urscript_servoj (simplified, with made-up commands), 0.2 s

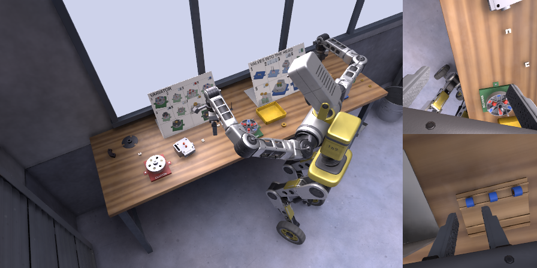R joints 84 97 -81 75 -90 94 8, 290 -647 88, -1 0 -100, -50 -86 0, 34. L joints 132 46 -114 77 -64 104 -114, 471 308 286, 0 0 -100, 61 -80 0, 110. Torso joints 343. Base. Camera -127 1060 1371, 44 -47 -77, -80 -59 -9
right: servoj([1.4682, 1.6963, -1.4165, 1.3075, -1.5712, 1.6321, 0.1408])
right: rq_move(175)
left: servoj([2.3007, 0.8052, -1.9822, 1.3506, -1.1230, 1.8142, -1.9949])
left: rq_move(0)
set_torso([0.343])
set_base([0.000, 0.000, 0.0000])

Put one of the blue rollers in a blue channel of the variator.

right: servoj([1.4250, 1.7014, -1.4665, 1.3213, -1.5441, 1.5387, 0.1503])
set_base([0.000, 0.000, 0.0001])
